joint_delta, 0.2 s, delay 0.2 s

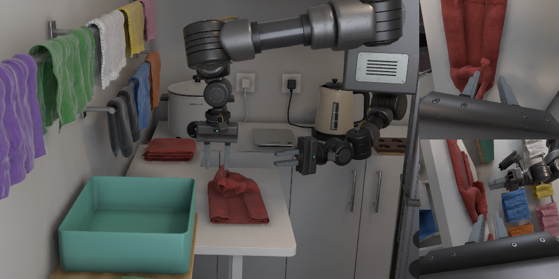R joints -19 25 -60 106 29 15 93, 300 -38 80, 83 56 0, 0 0 100, 20. L joints 82 17 -108 102 -71 -12 93, 455 123 101, 0 0 -100, 99 14 -1, 40. Torso joints 902. Base. Camera 136 1589 645, 22 -93 -30, -97 -23 1

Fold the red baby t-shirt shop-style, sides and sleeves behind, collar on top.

R500499500497500502501500 L504518474537519482654500 T501 B500500500
